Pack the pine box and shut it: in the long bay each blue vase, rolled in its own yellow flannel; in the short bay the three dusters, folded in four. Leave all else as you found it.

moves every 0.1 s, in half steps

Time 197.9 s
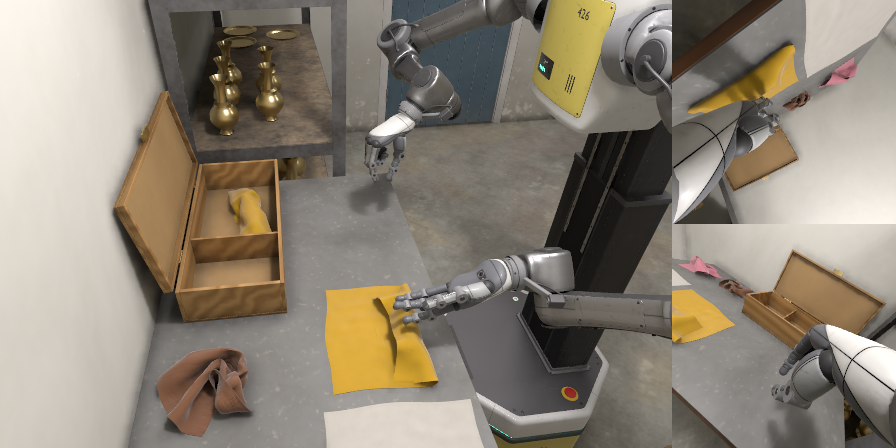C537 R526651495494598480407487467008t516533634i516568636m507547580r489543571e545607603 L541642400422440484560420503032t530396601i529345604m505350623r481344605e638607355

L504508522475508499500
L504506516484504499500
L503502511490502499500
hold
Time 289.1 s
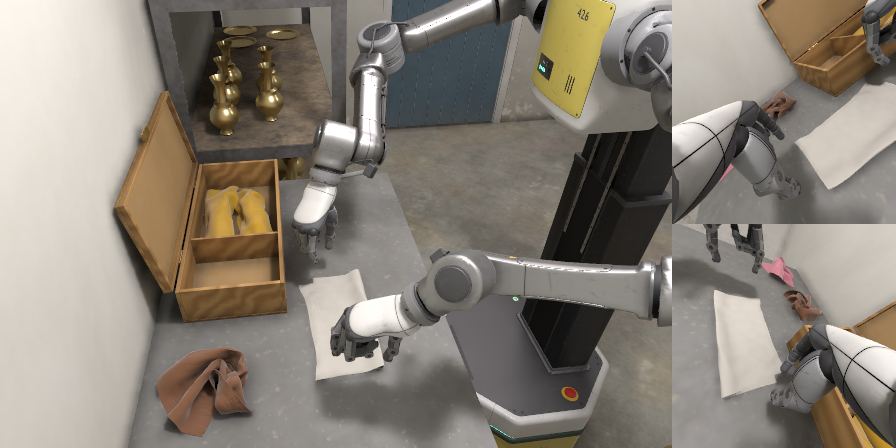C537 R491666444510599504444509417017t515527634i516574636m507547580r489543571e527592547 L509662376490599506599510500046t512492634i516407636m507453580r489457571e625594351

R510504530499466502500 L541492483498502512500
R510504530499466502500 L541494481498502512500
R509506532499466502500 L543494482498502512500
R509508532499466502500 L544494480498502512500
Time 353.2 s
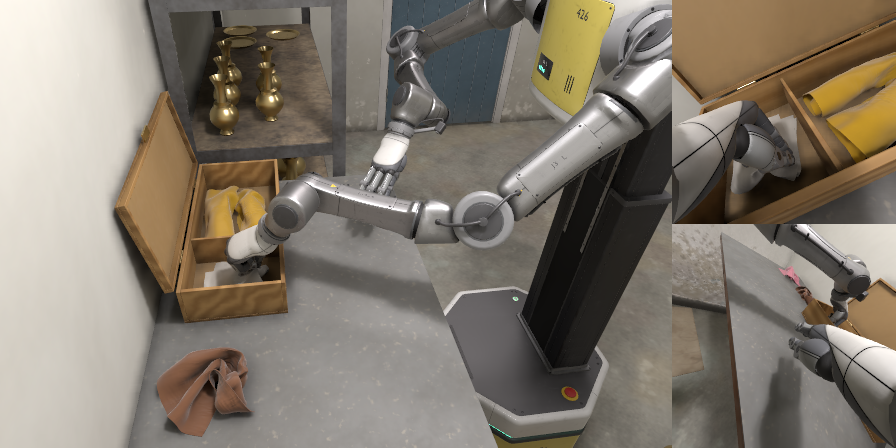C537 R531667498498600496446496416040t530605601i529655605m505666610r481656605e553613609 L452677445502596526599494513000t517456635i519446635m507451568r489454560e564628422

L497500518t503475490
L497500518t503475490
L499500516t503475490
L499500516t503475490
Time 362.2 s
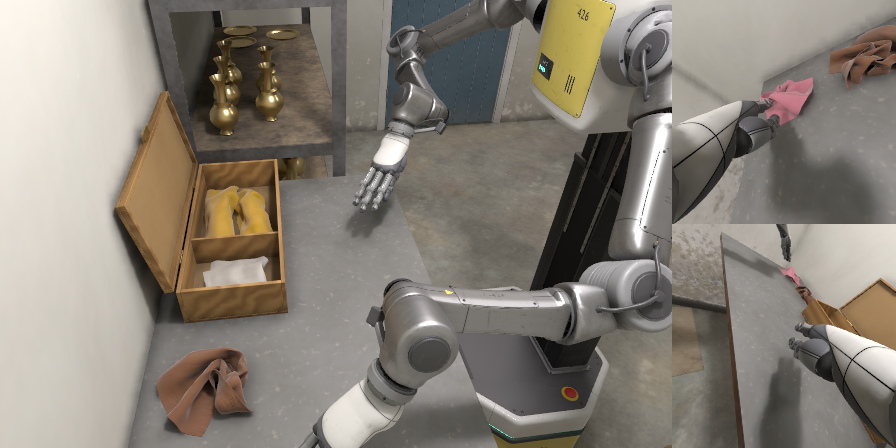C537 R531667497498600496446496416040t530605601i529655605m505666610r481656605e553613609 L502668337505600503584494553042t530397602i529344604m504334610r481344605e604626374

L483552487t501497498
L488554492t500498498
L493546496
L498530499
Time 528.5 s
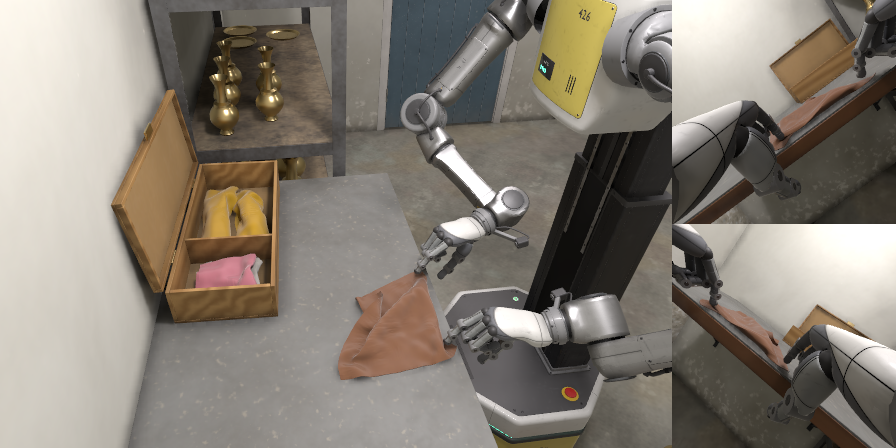C537 R552685448448582475426443465046t512508634i516593635m507547580r490543572e557635543 L561685396443582501582557499046t512492634i516406636m506453580r489457572e658599354

R502502501 L502502501
R504508501 L504506501
R506514502 L506510502
R506516502 L506512502
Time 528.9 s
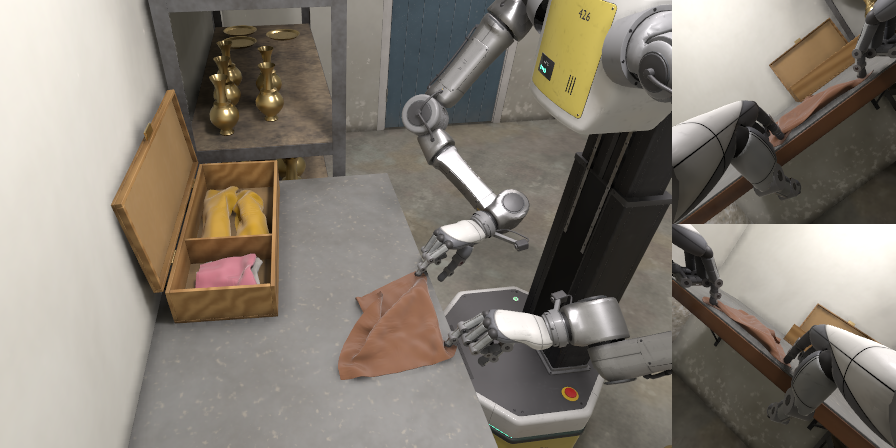C537 R552687448448582475426442465046t512508634i516594635m507547580r490543572e558636543 L561687396443582501582557499046t512492634i516406636m506453580r489457572e658600355

R504512501 L503510503
R502508501 Li501501500
R499504502 L502502501i501503500
R501502502i501495501 L502502499i501504500
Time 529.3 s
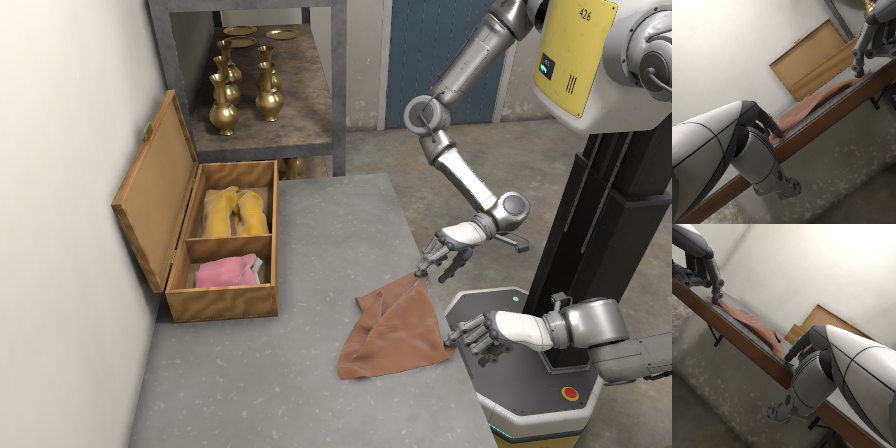C537 R553688448448581475426442466048t512508634i516597635m507547580r490543572e559637543 L561687396442582501582558499048t512492634i516403635m506453580r489457572e658601355

R505502504i501494501 L505500497i501505500
R509502505i500493501 L509500497i501506500
R513502506 L510502495
R515500507i500490501 L512502493i500506500
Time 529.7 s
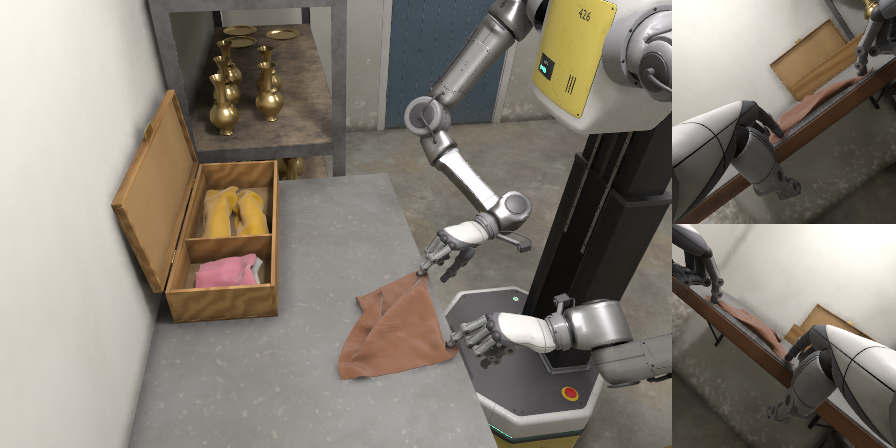C537 R555688448448581475426442466049t512508634i516599635m507547580r490543572e559637544 L563687395442582501582558499048t512492634i517404635m506453580r489457572e658600355

R515502507i501489500 L512500493i500507501
R514502508i501489500 L512500493
R512502508i501489500 L510502495i500507501
R508504507i501489500 L507504496i500507500
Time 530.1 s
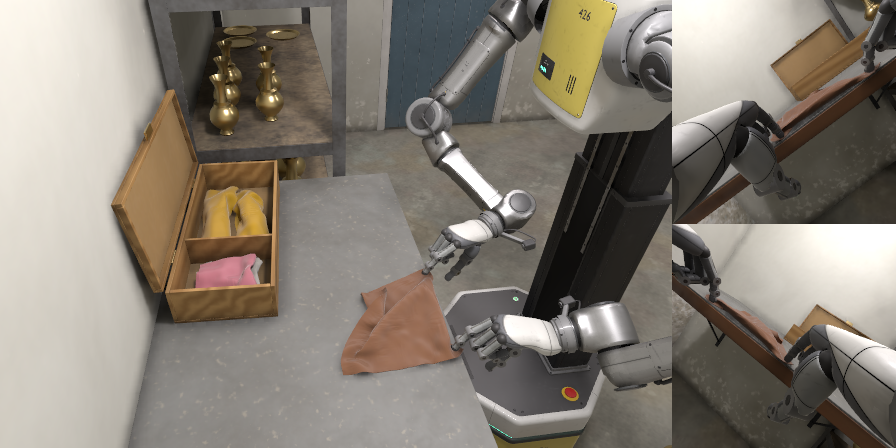C537 R557687449448581474426442466047t512508634i516596635m507547580r490543572e560638544 L564687393442581501581558499047t512492634i517404635m506453580r489457572e658599354

L507504498i500508500
Ri501489500
Ri501488501 Li500509500
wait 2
Ri501487500 L504502499501498498500i500510500
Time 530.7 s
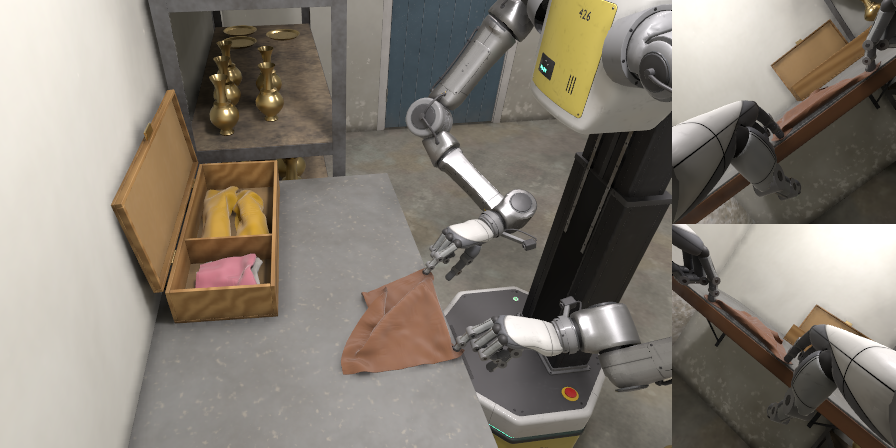C537 R557687449447581474427441466047t512508634i516596635m507547580r490543572e560639544 L565687393442581501581558499047t512492634i516405635m506453580r489457572e659598354

R501504502
L503502497
R503502505i501487500 L504504495
R502504507 L504504493
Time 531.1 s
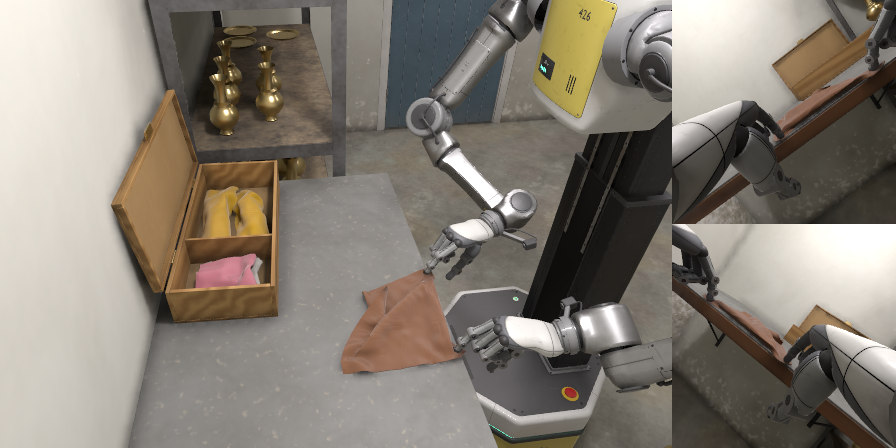C537 R557687450448581474426442466046t512508634i517594635m507547580r490543572e560639544 L565687392442581501581558499046t512492634i517406635m506453580r489457572e659598354

R502504507i500487500 L505502491i499509501
L505502491
R502504507 L505502491
L504504493
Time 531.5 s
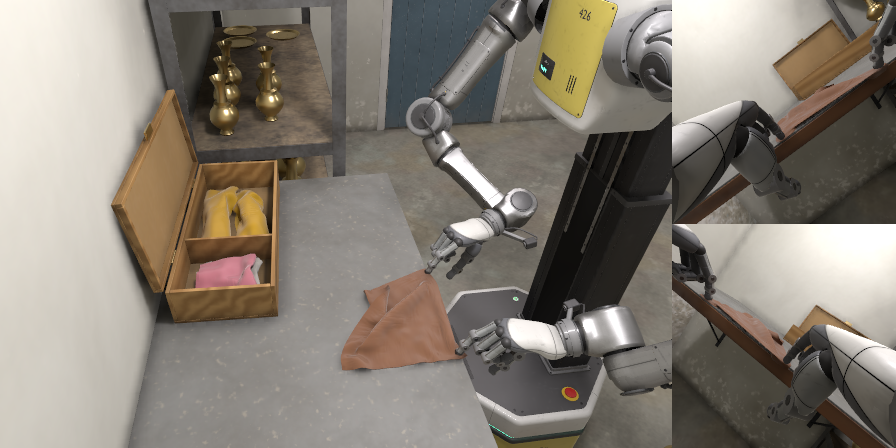C537 R558687450448581474427442465046t512508634i517592636m507547580r490543572e560639545 L565687391442581501581558499046t512492634i517407636m506453580r489457572e659597354

R500504506i499489500 L502504494
R498504506 L502502494
Ri499492500
L502504499i498507500
Ri499493500 Li498507499
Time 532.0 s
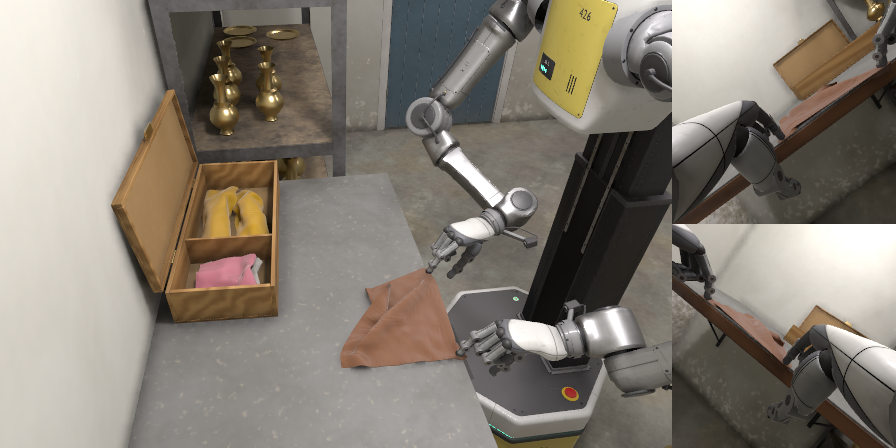C537 R558687450448581474427442465045t512508634i517590636m507547580r490543572e560639545 L565687390442581501581558499046t512492634i516408636m506453580r489457572e658596353

Ri499494500 L502504499i498506499
R497504503i499495500 L502504501
R498502501503502497500e510508503 L501502504
R497500497i498496500e513512504 L500498508499500496500i500506500
R495496494503502497500i499497500e514510502 L496496513i501505500
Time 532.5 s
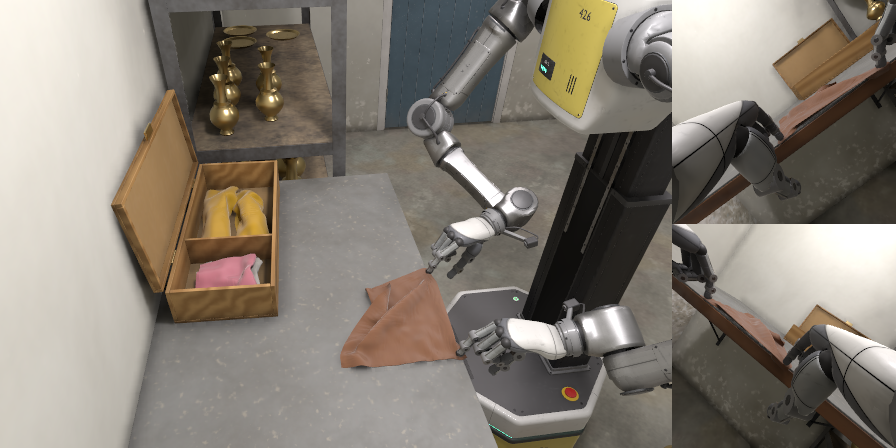C537 R558686450448582475426442465044t512508634i516589636m507547580r490543572e562640546 L565686391442582501582558499045t512492634i515409635m506453580r489457572e659597353

R492494493i499499500e509506498 L492494514
R488492492i500501500 L487492515501498498500i501502501
R489492495i500502500 L488492513i501500501
R490492497i501503500 L489492509i501498501
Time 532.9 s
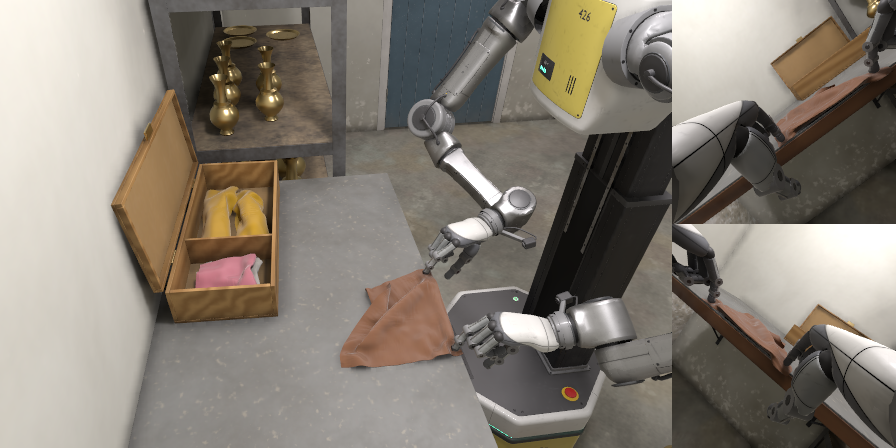C537 R556685448449583476425444465044t512508634i515589636m507547580r490543572e562640546 L562685394443582501582557499044t512492634i516412636m506453580r489457572e658598354

R494496500i501504500 L494494505i500496500
Ri501504500 Li500496500
R501498502
hold
hold
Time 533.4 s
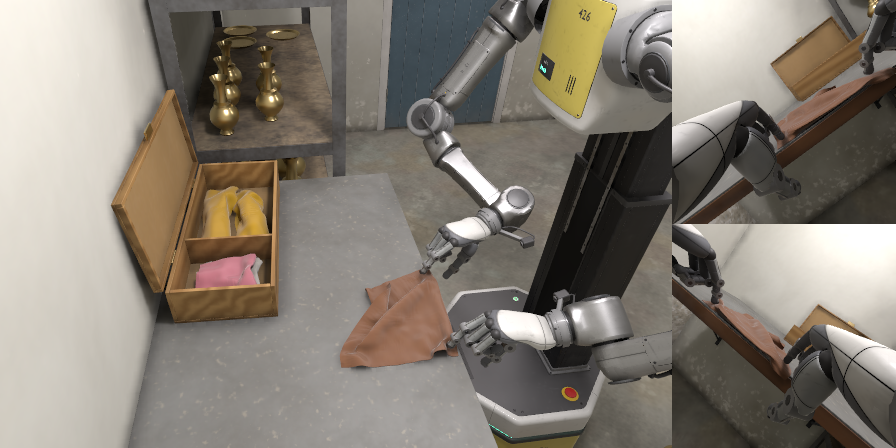C537 R555685448449583476425444465046t512508634i516593636m507547580r490543572e562640546 L562685394443582501582557499046t512492634i516407636m506453580r489457572e658598354

R504500501 L497498503
R508502500 L491498508
R509504498 L491500510
R504508499 L496506507
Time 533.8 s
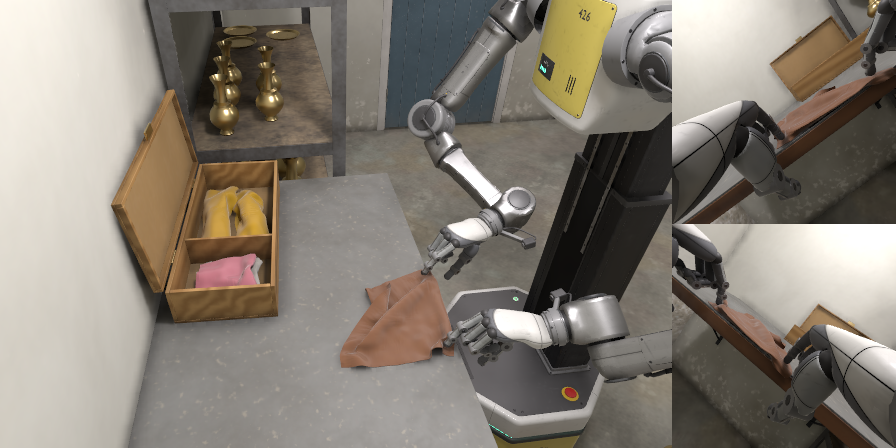C537 R556686447449583476425444465046t512508634i516593636m507547580r490543572e562640545 L560685395444583500583556499046t512492634i516407636m506453580r489457572e658599354

R502512501 L499510502
R501514502 L502512501
R501512502 L501510502
L501508502i500501500
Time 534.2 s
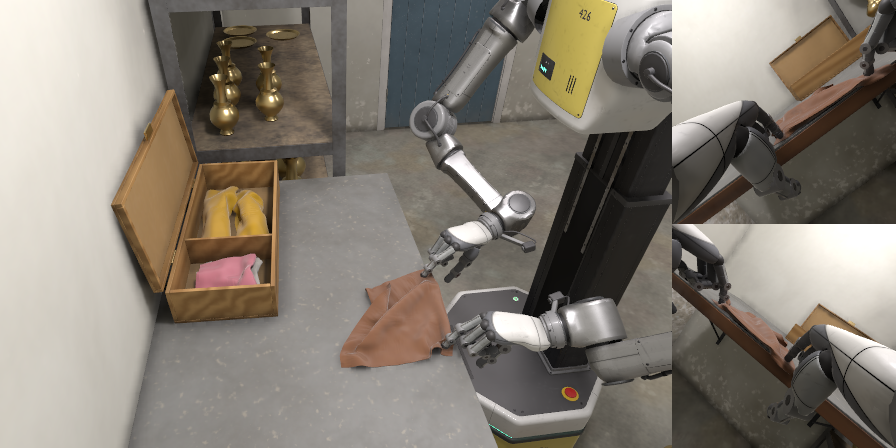C537 R556688447448582476426443465048t512508634i516597635m507547580r490543572e564641545 L560687395443582500582557499048t512492634i516404636m506453580r489457572e657601355

R499504502i500496500 L502504501
R499502502i501494501 L502500501i501504500
R501502502 L506500500i501505500
R503502503i501493501 L513500500i501506500
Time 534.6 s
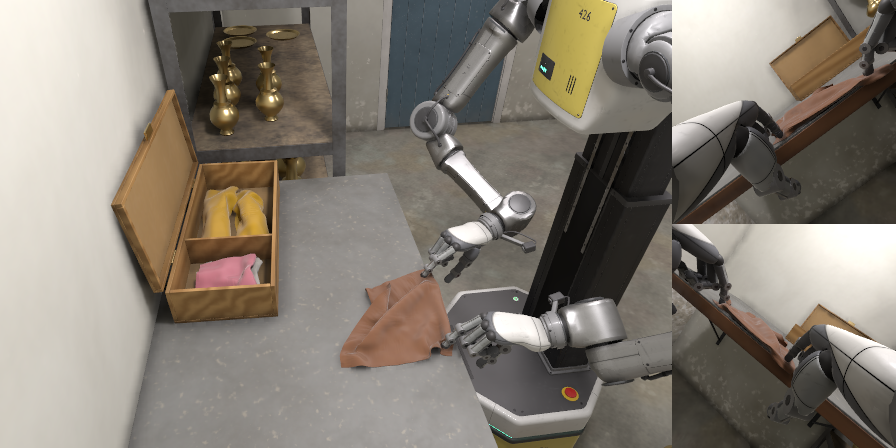C537 R556688447448582476426443465048t512508634i516597635m507547580r490543572e564641545 L560687395443582500582557499048t512492634i516403635m506453580r489457572e658601355

R506502502i501492500 L516500501
R508502502 L516500501i501507500
R508502502i501491500 L515500500
R508502502i501491501 L516500501
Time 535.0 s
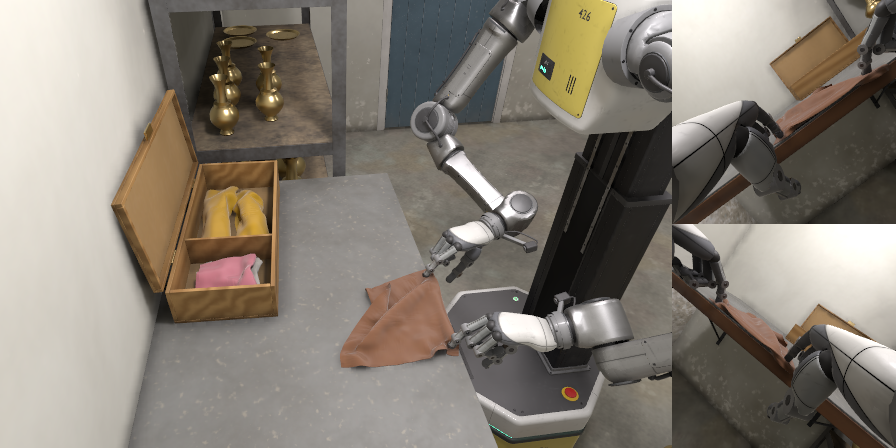C537 R557688447448582476426443465048t512508634i516596635m507547580r490543572e564642545 L563687395443582500582557499047t512492634i517405635m506453580r489457572e659600355

Ri501490501 L515502500i500506501
R505502504 L510502501i500506501
R503502503i501489500 L506500502i500507501
hold
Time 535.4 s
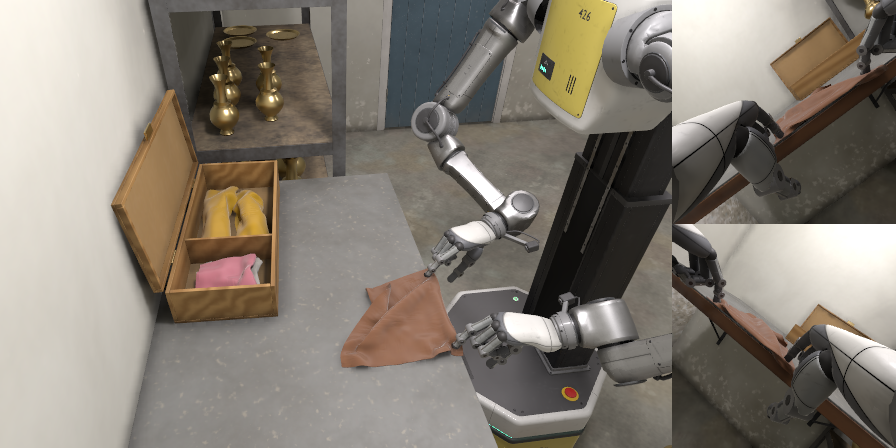C537 R558687448448582476426443465047t512508634i516595635m507547580r490543572e565642545 L565687395443582500582557499047t512492634i516405635m506453580r489457572e660599355

Ri500489500 Li500508500
Li500508500
L504502501
Ri501489500
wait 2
Li501508500
L506502502
L508502502
L510502503
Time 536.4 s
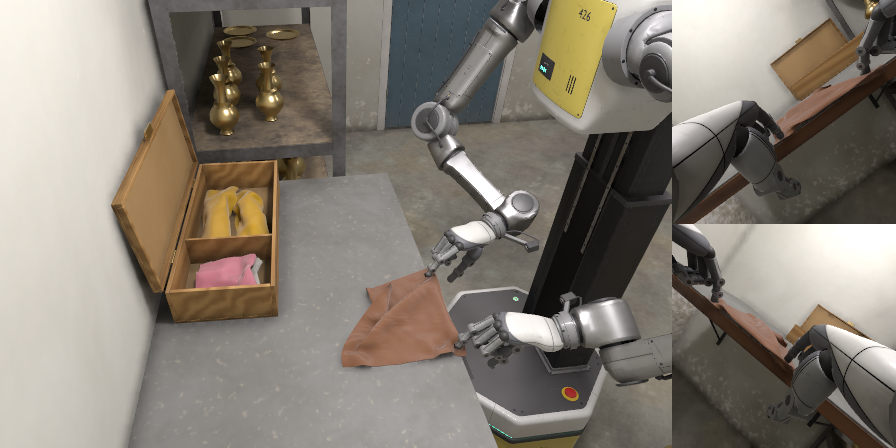C537 R558687448448582476426443465046t512508634i516594635m507547580r490543572e565642545 L566687395443582500582557499046t512492634i516407635m506453580r489457572e660599355

Ri501489501 L510502503
L510502503
L508502502
L506502502
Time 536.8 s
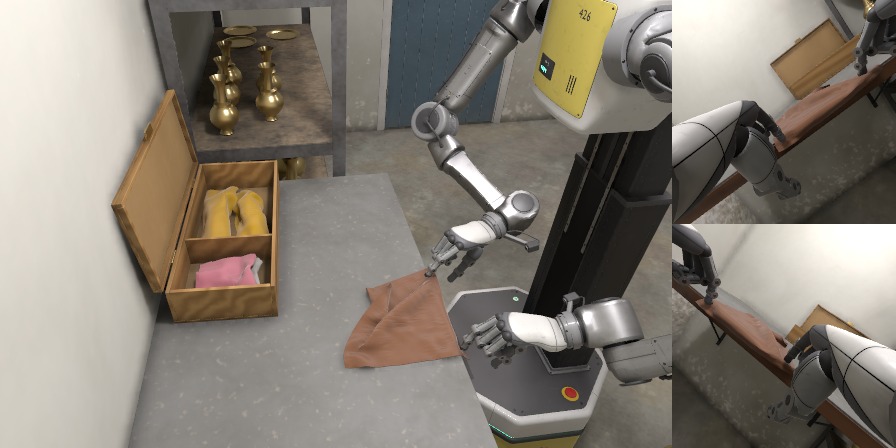C537 R558687448448582476426443465046t512508634i516594636m507547580r490543572e565642545 L567687395443582500582557499043t512492634i517413635m506453580r489457572e661599355

Ri501489500 Li499496500
Ri501489500 Li499494500
Li499494500
hold
Li500498500
R501504502
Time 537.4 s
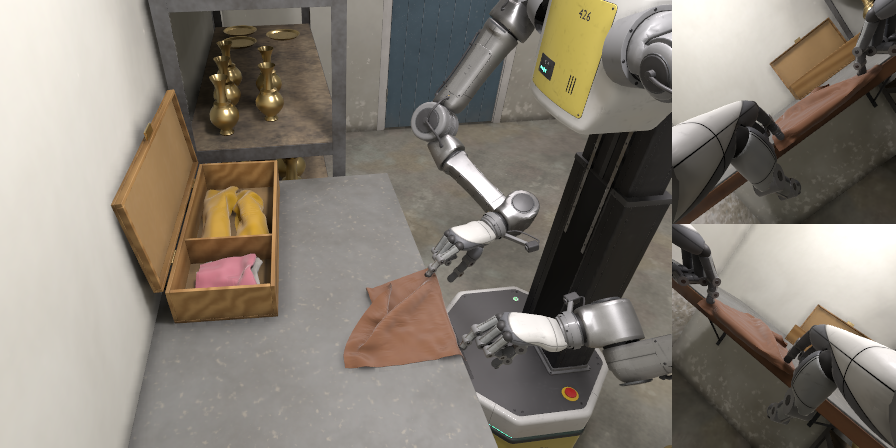C537 R558687448448582476426443465046t512508634i516594636m507547580r490543572e565642545 L568687395443582500582557499046t512492634i516408635m506453580r489457572e661598355

R501502502i501489499 L501494502
R501498502 L501490502
R499494502 L499486502
R498490501 L498486501
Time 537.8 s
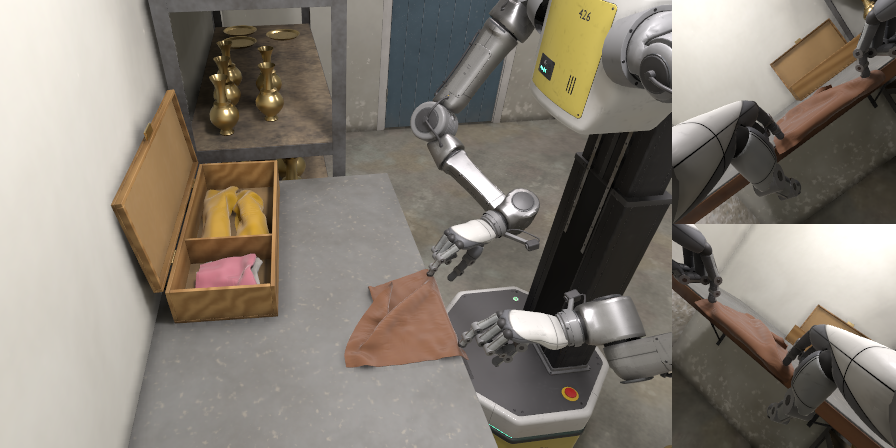C537 R558686447448582476426443465043t512508634i517586635m507547580r490543572e564642545 L567686395444583500583556499046t512492634i516406635m506453580r489457572e661597354

R496490501i500496500 L494488500
R490494497i500500501 L485492502
R481498488i499508501 L465496506
R470500481i499509500 L448500507
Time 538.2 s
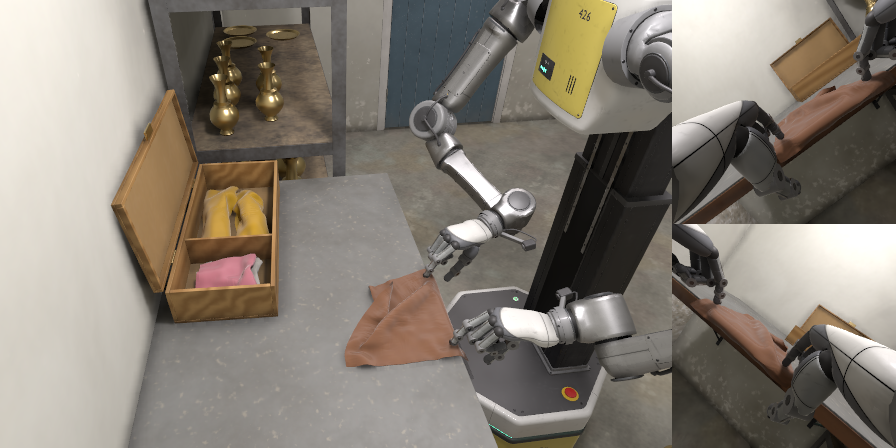C537 R555685445449583476425444465044t512508634i517588636m507547580r490543572e563641545 L562685395443582500582557499046t512492634i516406635m506453580r489457572e659598354

R467502478e489486480 L445500508
R471502479e489486480 L455500509
R476502482e493490483 L468500509
R481500486i500501500 L477500508
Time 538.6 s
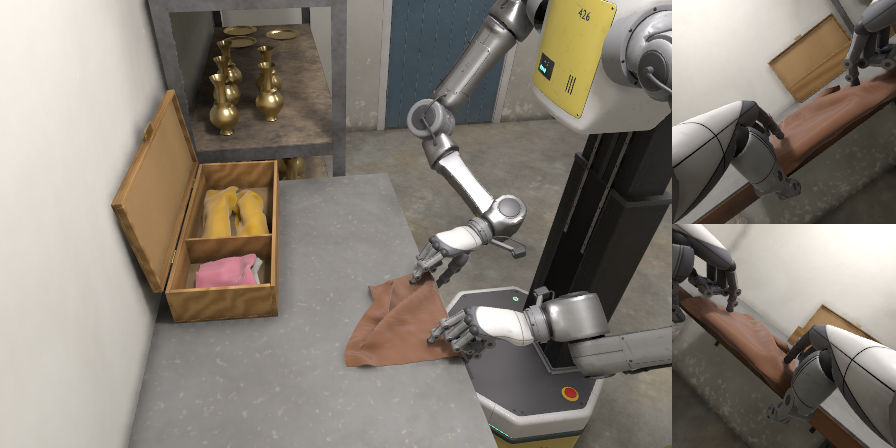C537 R548686441449583477425444465046t512508634i516593635m507547580r490543572e561638541 L552685397444583501583556499046t512492634i516406635m506453580r489457572e655603355

R488498490 L488498507
R494498494 L494498505
L497498503
hold
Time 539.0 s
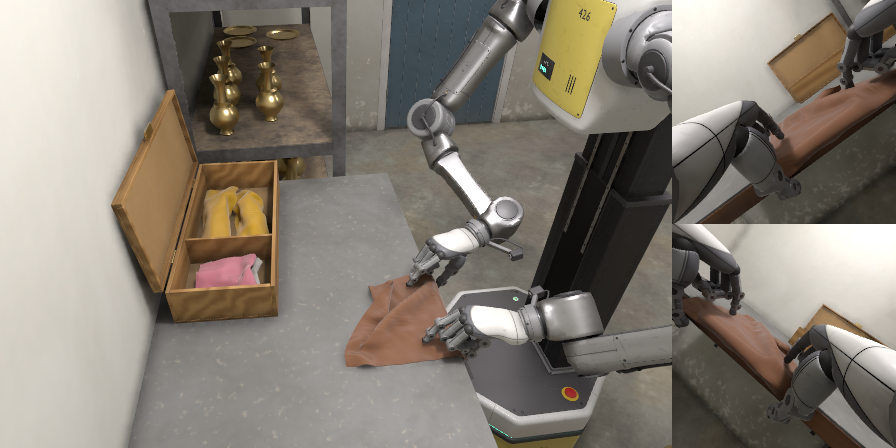C537 R547686439449583476425444465046t512508634i516594635m507547580r490543572e561638540 L551685397444583500583556499046t512492634i516406635m506453580r489457572e654605356

L501498502
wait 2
R498498501 L499498502
R493496502 L498496501
R493492502 L498494501
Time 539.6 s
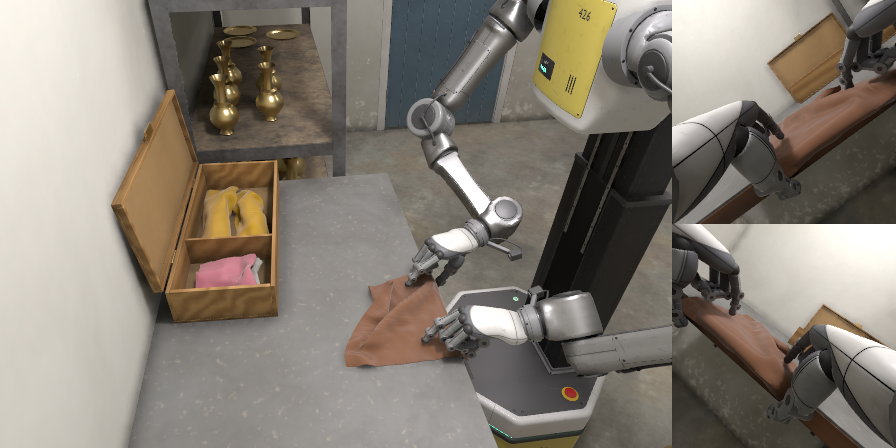C537 R546686439449583476425444465046t512508634i516594635m507547580r490543572e561638540 L550685397443582500582557499046t512492634i516406635m506453580r489457572e654605356

R496488501 L499490502
R500484500 L501488502
R501484502 L504486501
R503486503 L504486501
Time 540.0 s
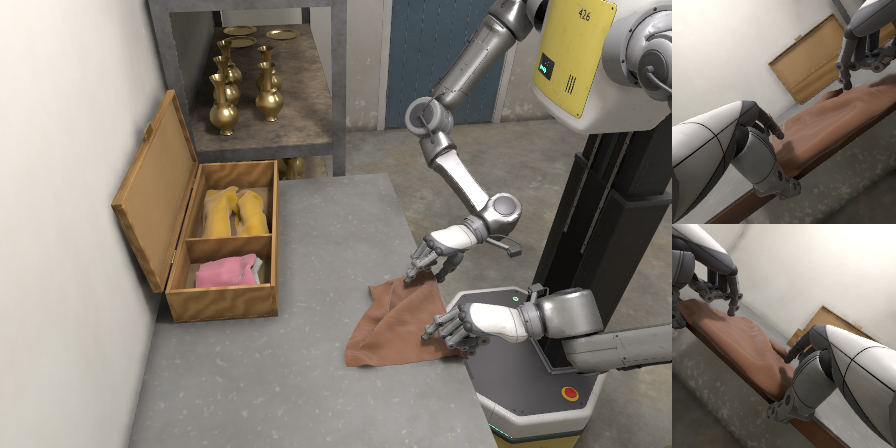C537 R545683439449583476425444465046t512508634i516594635m507547580r490543572e560637541 L550683397443583501582557500046t512492634i516406635m506453580r489457572e654604355

R504490501 L503490503
R502494501
hold
L502498501
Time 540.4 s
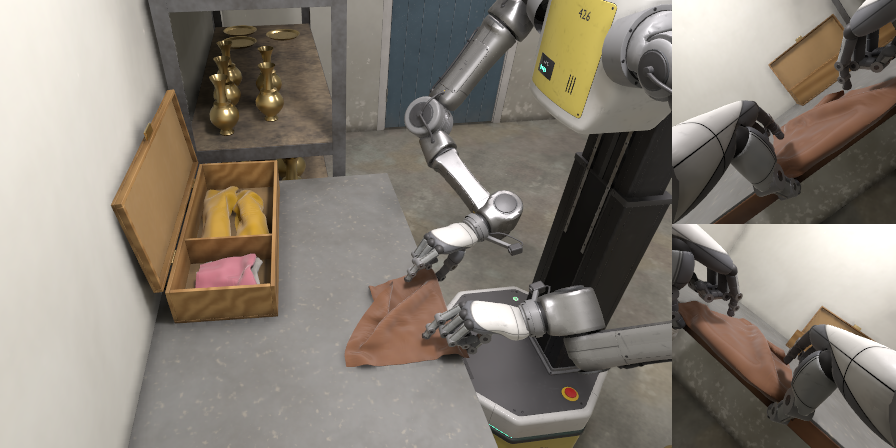C537 R545682439449583476425444465046t512508634i516594635m507547580r490543572e559637541 L550682397443582500582557499046t512492634i516406635m506453580r489457572e654603355

hold
R503498503i500497500 Li500502500
R507496504t500503500i500494500 L506496502t500498500i500505500
R511496505 L508496500
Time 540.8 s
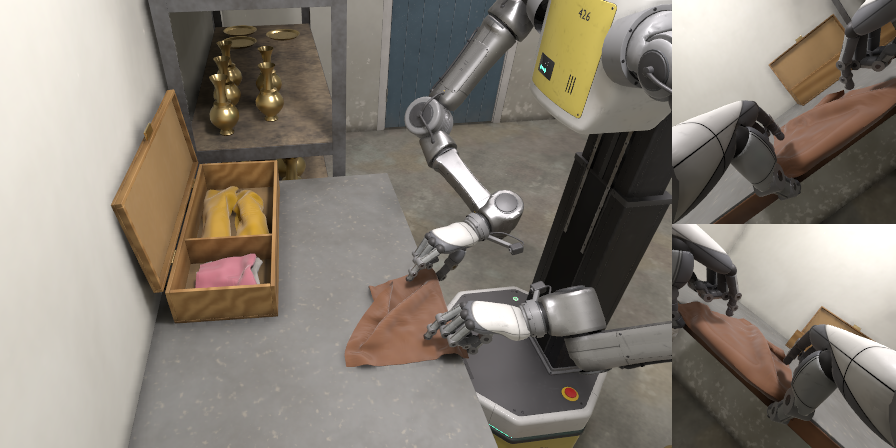C537 R546682439449583476425444465043t512509634i516590635m507547580r490543572e560637541 L551682397443582500582557499044t512491634i516409635m506453580r489457572e655603355

R511496505i500495500 L508496500t500498500i500505500
R507496504t500503500i500495500 L508496502t500498500i500505500
R505498504i500495500 L506496502t500498500i500505500
R505498504i500495500e497498495 L506496502i500505500
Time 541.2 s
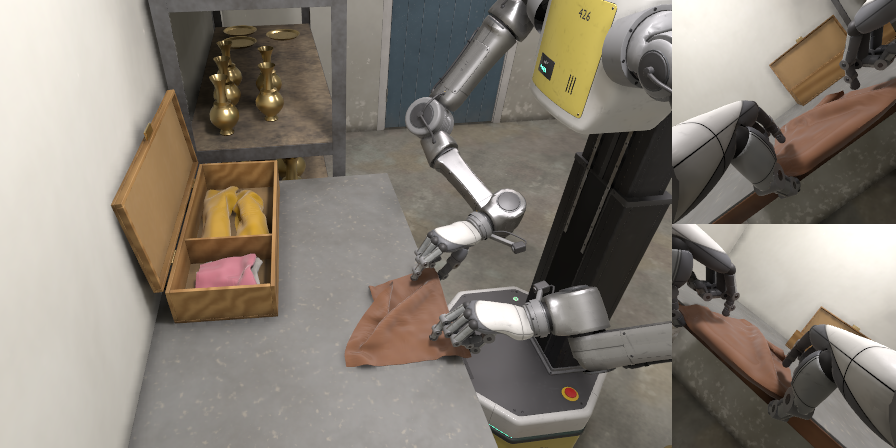C537 R547682440449583476425444465038t512512634i516584635m507547580r490543572e560637541 L552682397443582500582557499040t512490634i516415635m506453580r489457572e655602355

R506496506t500502500i500495500e497496497 L506496502t500498500i500505500
R506496506t500502500i500495500 L506496500i500505500
R505498506t500503500i500495500 L506496500t500498500i500505500
R505498506i500495500 L506498502t500498500i500505500
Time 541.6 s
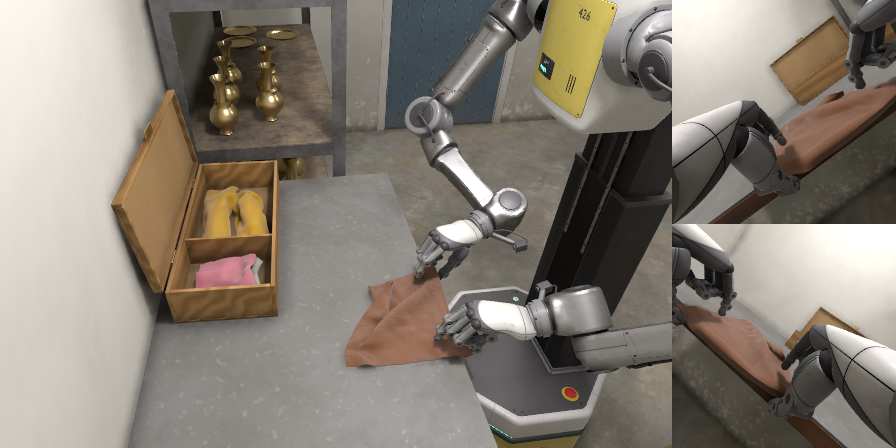C537 R548681441449583476425444465033t513514634i516579635m507547580r490543572e560637541 L553681396443582500582557499035t512488634i516420635m507453580r489457572e656601355

R505496504t501503500i500496500 L506498502t501497500i500505500
R507496504t501504500i500496500 L506496500t501497500i500505500
R506498506t501505500i500495500 L506496500t501496500i500505500
R505498506t501505500 L506496502t501495500i500505500
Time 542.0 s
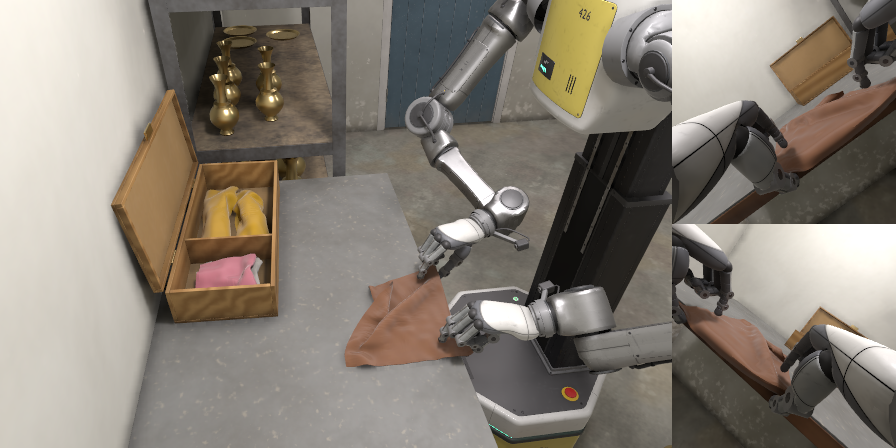C537 R549681442449583476425444465025t513519634i516573635m507547580r490543572e560637542 L554681396443582501582557499028t513484634i517426636m507453580r489457572e656600354

R505496506t501505500i500495500 L508496502t501495500i500505500
R505496506t501505500i500495500 L506496500t501495500i500505500
R505498506t501505500i500495500 L506496500t501495500i500506500
R505498504t501505500i500495500 L506496502t501495500i500506500
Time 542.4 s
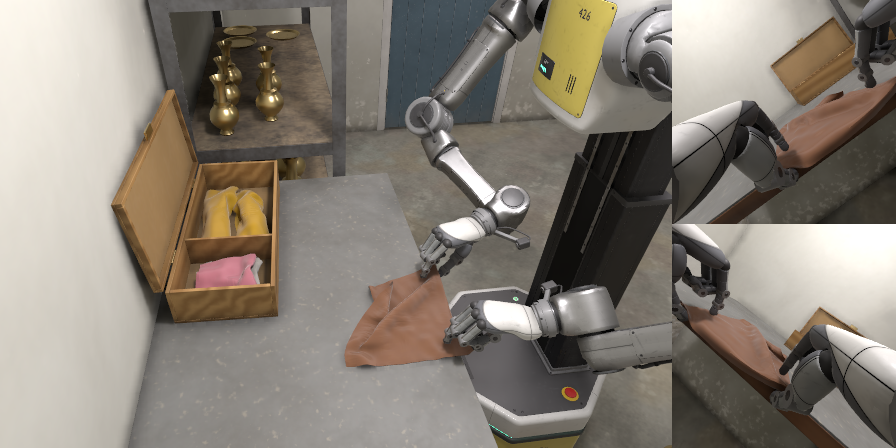C537 R550681442449583476425444465016t514525634i517568635m507547580r490543572e560638542 L555681396444583500583557499019t514478634i517432636m507453580r489457572e657599354

R505498504t501505500i501495500 L506498502t501495500i500506500
R506498506t501505500i501495500 L506498502t501495500i501506500
Rt501505500i501495500 L506500502t501495500i501506500
R505500506t501505500i500495500 L506500502t501495500i501506500
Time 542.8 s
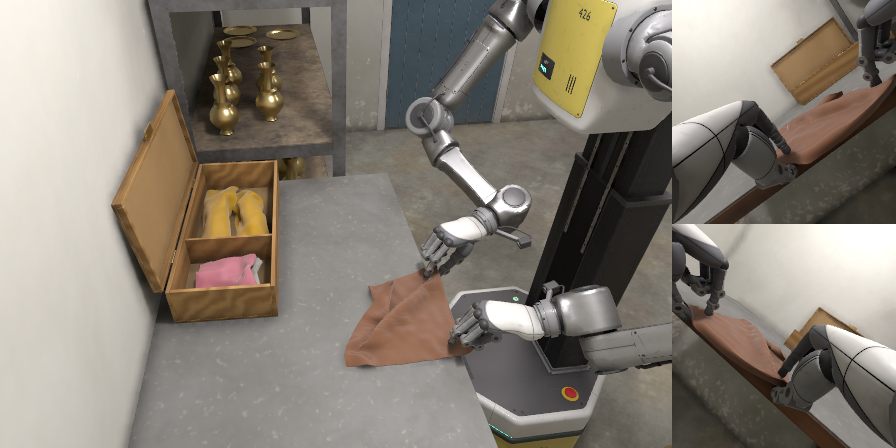C537 R551681443449583476425444465008t515531634i518562636m507547580r490543572e560638543 L556681396443582500582557499010t515472634i518440636m507453580r489457572e657599354

R505502504t501505500i500495500 L508500500t501495500i501506500
R507502504t501505500i500495500 L508502500t501495500i501506499
R505502504t501505500i501495499 L506502502t501495500i501506498
R505500506t501504500i501494499 L506502502t501495500
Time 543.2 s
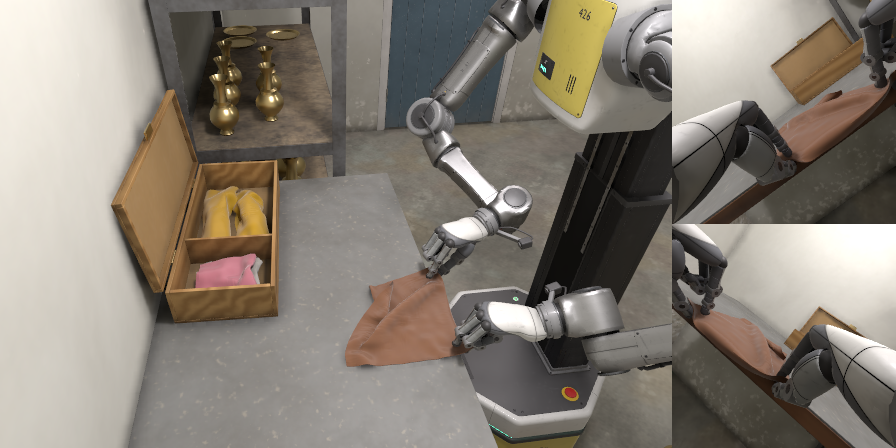C537 R552681443449583476425444465000t516536634i518557636m507547580r490543572e561638543 L557681396443582500582557499001t516466634i518445635m507453580r489457572e658599354

R503500503t501504500 Lt501495500
Rt501504500 Lt501495500i500499500
R502498501t501505500i501495499 L502500501t501495500
R499496502t501506500i500499500 L502498501t501495500
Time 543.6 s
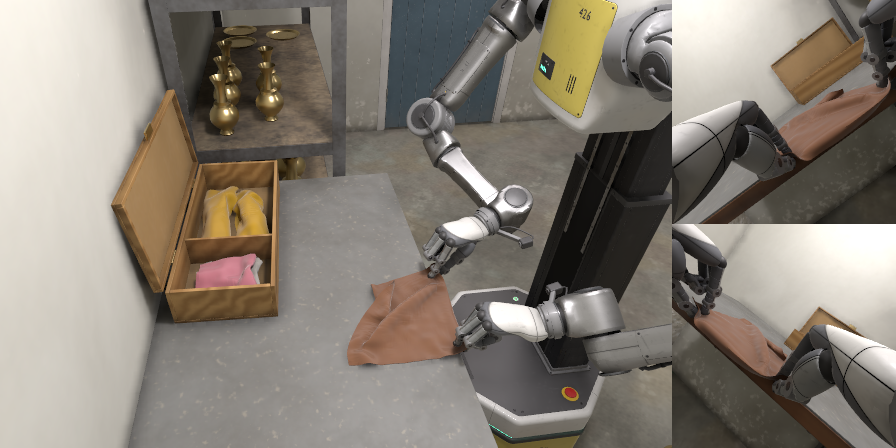C537 R552681443449583476425444465000t517539635i518555636m507547580r490543572e561639543 L558681396443582501582557499000t517461634i518443635m507453580r489457572e658599354

R499494502t501506500 L502494501t501495500i499499500
R501494502t501507500 Lt501495500
Rt501508499 L501494502t501494500
R502496501t501506498i501496499 Lt501494500
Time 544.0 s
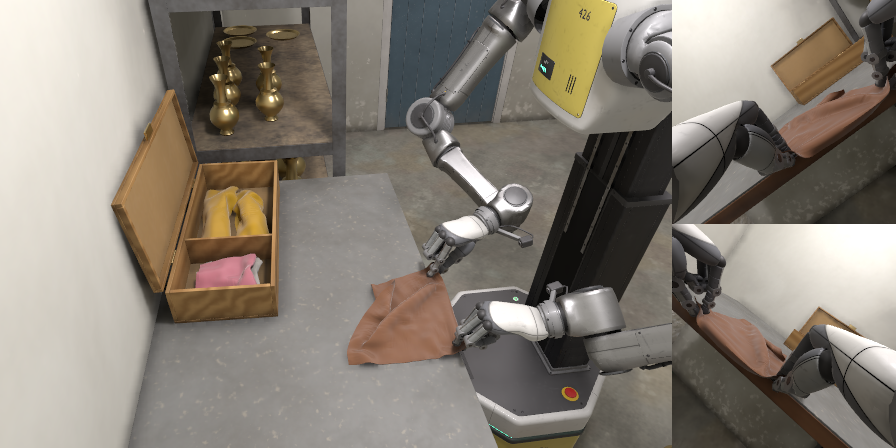C537 R552681444449583476425444465000t517541636i518557636m507547580r490543572e561639543 L558681396443582500582557499000t517457635i517441636m507453580r489457572e658598354

R502496501t502514495i502487495m500500498r499500498 L501496502t501493500i500501500
Rt503522491i504479491m500500496r500500497 Lt501493498i501506498
Rt503526490i504475489r500500497 Lt502485494i503516495m500500497r500500497
R501498502t503526490m500500497r500500497 Lt503477490i505525490
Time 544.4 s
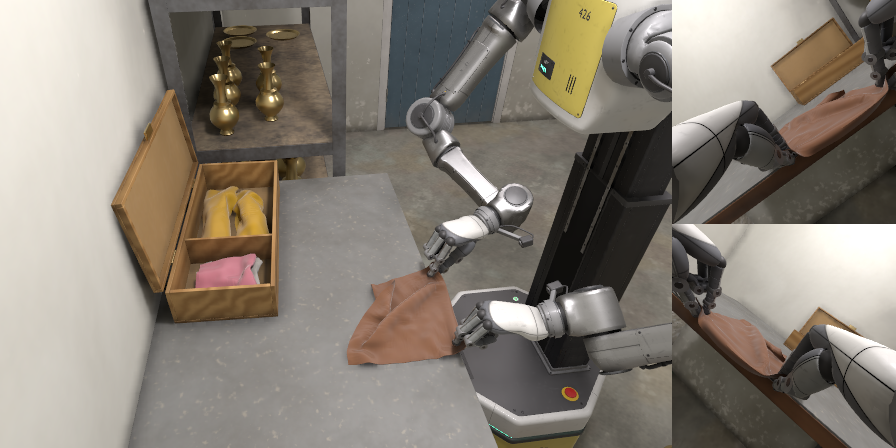C537 R552680443449583476425444465000t517542635i518556636m507547576r490543569e561638543 L558681396443582500582557499000t517455635i518441636m507453579r489457570e658598354

Rt503525490m500500497r500500497 Lt503475490i505525490m500500496r500500497
Rt503526490m500500497r500500497 Lt503475490m500500497r500500497
Rt503526490m500500497r500500497 Lt503475490m500500497r500500497
Rt503526490m500500497r500501497 Lt503475490m500500497r500500497
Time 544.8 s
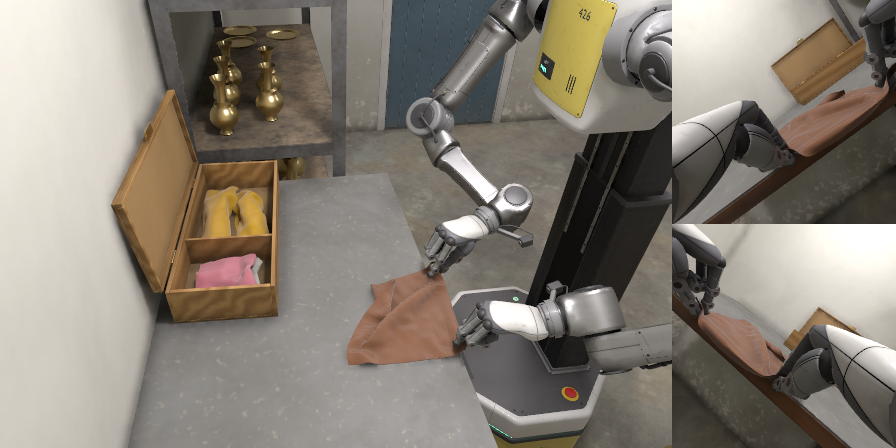C537 R552680443449583476425444465000t517542635i519556636m507547573r489544565e561638543 L558681396443582500582557499000t517456635i518443636m507453575r489457566e658598354

R501494502t503526490m500500497r500501497 L501494502t503475490m500500497r500499497
R499488502t503526490m500500497r500501497 L499488502t503475490m500500497r500499497
R498476501500502500500t503526490m500500497e489492495 L498476501t503475490m500500497r500499497
R494464500501502498500t503526490m500501498r500501498e483488493 L496462501499502498500t503475490m500500497r500499497
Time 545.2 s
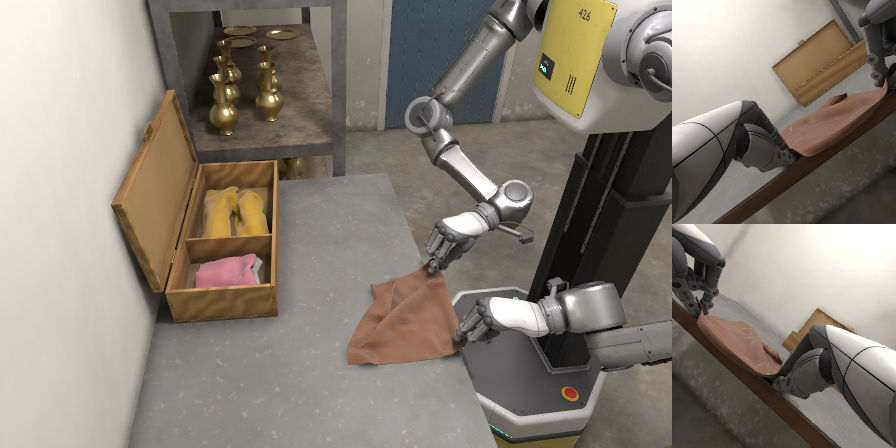C537 R551677443449583477425444465000t517542635i519556636m507547569r489545562e560638543 L557677395444583501583556499000t517456635i518443636m507453571r489456563e658596353

R491450502t503526490m500501498e480484496 L490450499t503475490m500500497e486456483
R487442502501502498500t503526490m500501499r500502499e480482496 L486442498501500498500t503475490m500499498r500499498
R481440501501502498500t503526490e480480496 L482438497501500498500t503475490m500499498r500498499
R478442497501502498500t503526490e478480496 L480440498499500498500t503475490
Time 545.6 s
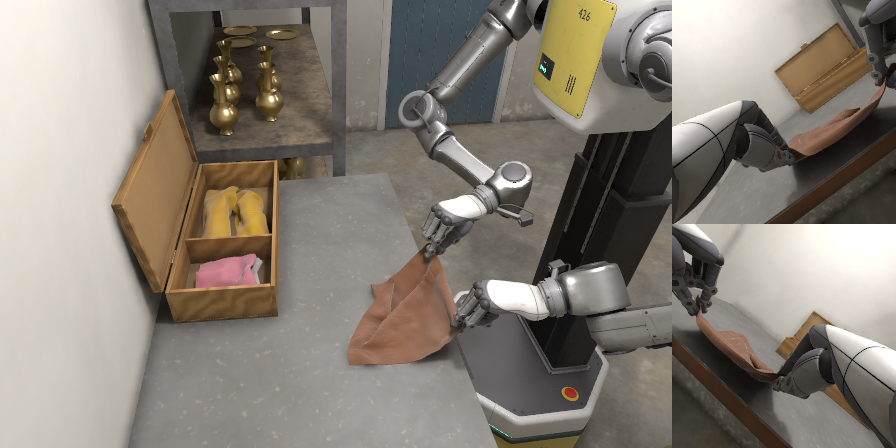C537 R548665443450584478423446465000t517542635i519556636m507548568r489547560e555634543 L554665395446584501584554499000t517456635i518443636m507452568r489454560e655586350

R475442499501502498500t503526490e476478495 L473442498499500498500t503475490
R471442500501502498500t503526490e476476495 L470442497501500498500t503475490
R467444498501502498500t503525490i504475489e476474497 L465442498501500498500t503475490
R463446497501502498500t503525490e476474495 L465444500499500498500t503475490
